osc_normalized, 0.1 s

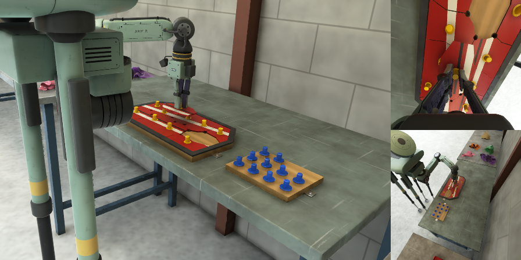R 593 164 86, 0 1 -100, -97 -26 0, 11. Base. Camera -132 -711 446, 63 68 -37, 75 -66 6

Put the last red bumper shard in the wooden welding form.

[-0.035, -0.145, -0.001, 0.000, 0.000, 0.000, 1.00, 0.000, 0.000, 0.000]
